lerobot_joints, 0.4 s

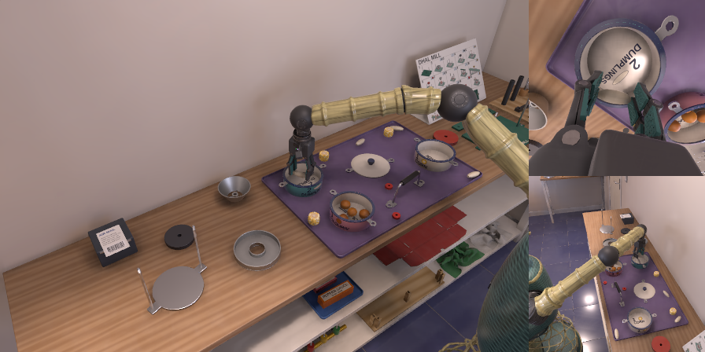R joints 121 4 47 61 -42 -77 113, 909 47 93, -1 0 -100, -96 -28 1, 56. Torso joints 498. Base. Camera 134 975 1087, 55 -53 -65, -70 -71 -3
{"j1.pos": 121.3, "j2.pos": 3.8, "j3.pos": 47.0, "j4.pos": 61.4, "j5.pos": -41.7, "j6.pos": -76.6, "j7.pos": 112.8, "grip.pos": 50, "t1.pos": 497.5, "forward.pos": 0.0, "left.pos": 0.0, "turn_left.pos": 0.0}

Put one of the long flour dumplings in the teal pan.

{"j1.pos": 121.1, "j2.pos": 3.6, "j3.pos": 46.9, "j4.pos": 61.0, "j5.pos": -41.9, "j6.pos": -76.4, "j7.pos": 113.0, "grip.pos": 50, "t1.pos": 498.0, "forward.pos": 0.1, "left.pos": 0.0, "turn_left.pos": 0.0}
